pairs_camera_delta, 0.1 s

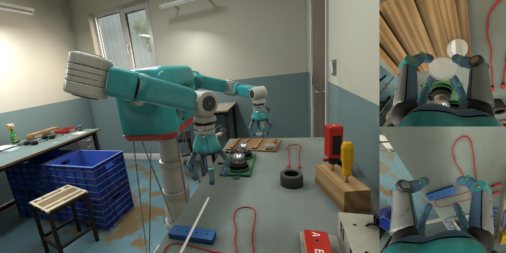R 59 142 690, 12 97 21, 6 21 -98, 71, tips 0 -42 123, 42 0 123, 0 42 123, -42 0 123. L 379 36 1246, 13 96 23, 99 -13 -4, 51, tips 0 32 123, 32 0 123, 0 -32 123, -32 0 123. Base. Camera 453, -13 -97 -23

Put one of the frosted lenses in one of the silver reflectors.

R: position x=+0 y=+0 z=+0 grip=+1 thumb thumb_x=+0 thumb_y=+0 thumb_z=+0 index index_x=+0 index_y=+0 index_z=+0 middle middle_x=+0 middle_y=+0 middle_z=+0 | L: position x=-47 y=-3 z=-38 rotation rx=+1.0 ry=+9.5 rz=+2.9 grip=-15 thumb thumb_x=+0 thumb_y=-3 thumb_z=-1 index index_x=-5 index_y=+0 index_z=-2 middle middle_x=+0 middle_y=+7 middle_z=-2 ring ring_x=+6 ring_y=+0 ring_z=-1 | base forward=+0 left=+0 turn_left=+0.0
